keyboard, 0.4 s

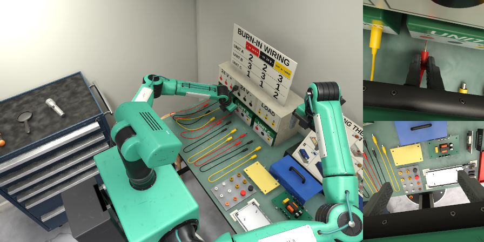R 395 788 601, 0 100 0, 50 0 -87, 110. L 216 1156 1081, 34 92 20, 51 0 -86, 11. Base. Camera 2004, -5 75 66, 100 7 0

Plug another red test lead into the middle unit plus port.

L> d17 w11 x4
